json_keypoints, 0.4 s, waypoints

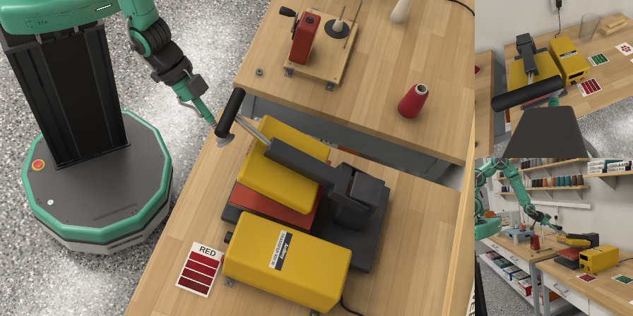R 524 246 254, 65 35 -68, 47 -88 -1, 40. Camera 1022 -45 1206, -41 27 -87, 42 90 8
{"arm": {"points": [446.6, 204.3, 335.5, 510.3, 272.8, 254.7, 538.6, 219.9, 254.3]}}

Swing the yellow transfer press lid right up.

{"arm": {"points": [483.2, 237.7, 420.5, 541.6, 305.3, 334.9, 571.1, 253.1, 334.8]}}
